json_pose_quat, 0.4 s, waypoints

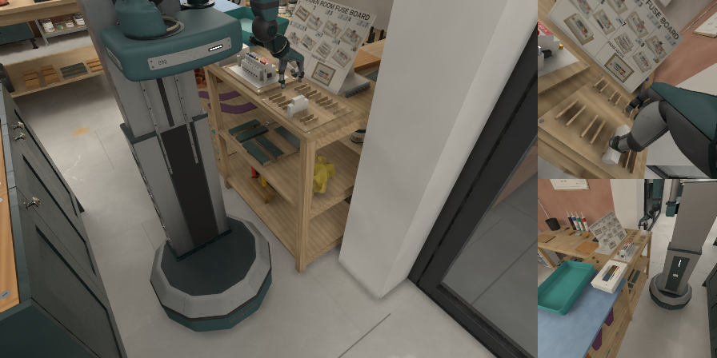R 48 425 971, 0 0 -100, 1 100 0, 37, tips 15 11 124, 15 83 125, 6 43 74. Base. Camera 865 -223 1486, -61 40 -68, 57 82 -3
{"arm": {"position": [0.048, 0.425, 0.971], "rotation": [0.002, -0.005, -1.000, 0.000], "gripper": 0.037, "thumb": [0.015, 0.011, 0.124], "index": [0.015, 0.083, 0.125], "middle": [0.006, 0.043, 0.074]}, "base": [0.000, 0.000, 0.000]}

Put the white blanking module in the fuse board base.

{"arm": {"rotation": [0.001, -0.005, -1.000, 0.000], "middle": [0.006, 0.044, 0.074]}, "base": [0.044, 0.000, 0.000]}
